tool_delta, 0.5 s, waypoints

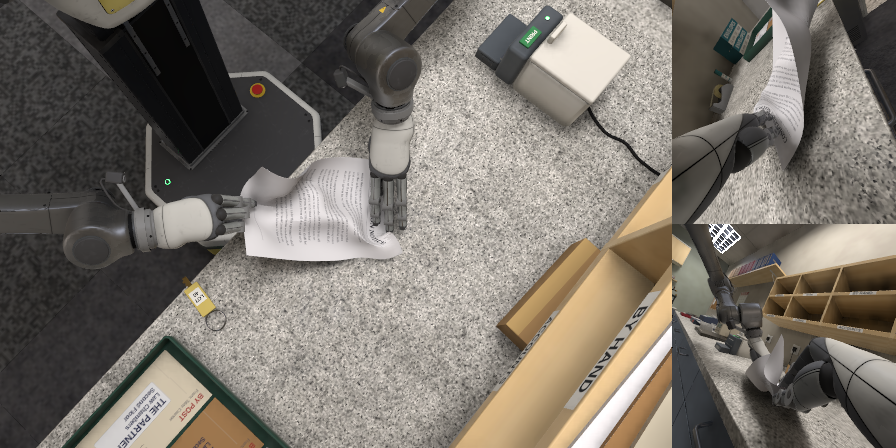R -150 864 232, 63 73 27, 76 -64 -4, 0, tips 17 43 136, 19 55 136, 7 48 68, -11 47 60. L 97 951 328, 26 96 9, 13 -13 98, 39, tips 30 -105 101, 28 -154 105, 4 -166 110, -19 -157 105. Camera 953, -1 97 23, 100 1 0

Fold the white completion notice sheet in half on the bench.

R502537492515501505501t502517494i501485494m500500500 L500500501499500500501t500500499i501501501m500501501r500500500
